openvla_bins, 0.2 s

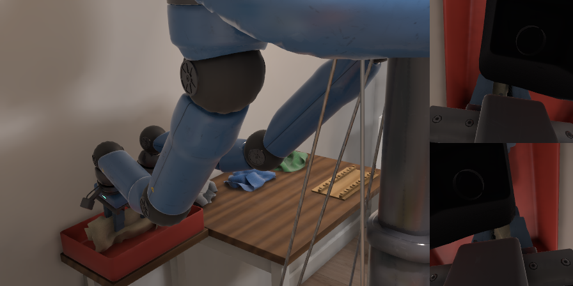R -208 190 1417, -21 90 39, -73 -41 55, 24. L -270 216 1354, -4 82 57, 73 41 -54, 24. Base. Camera 702, -5 -94 -33

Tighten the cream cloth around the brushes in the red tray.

131 134 127 130 127 129 58 131 134 127 129 127 129 59 128 128 128
